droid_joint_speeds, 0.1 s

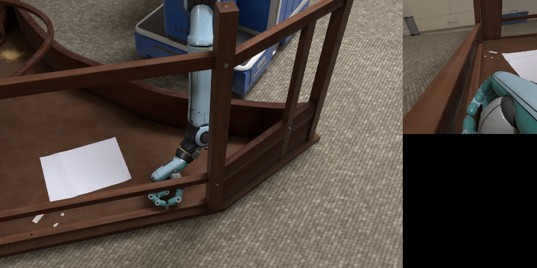R joints -31 104 26 28 61 -38 30, 973 312 50, 52 39 -76, 60 -80 0, 0, tips 20 43 128, 22 65 130, 8 53 75, -12 49 68, -26 49 61. Camera 1666 823 1287, -60 -34 -72, -51 86 2

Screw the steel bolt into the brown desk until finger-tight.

[-0.10, 0.23, -0.31, -0.07, 0.61, -0.20, -0.26, 1.00, 0.000, 0.000, 0.000, 0.000, 0.000, 0.000, 0.000, 0.000, 0.000, 0.000, 0.000, 0.000, 0.000, 0.000, 0.000]
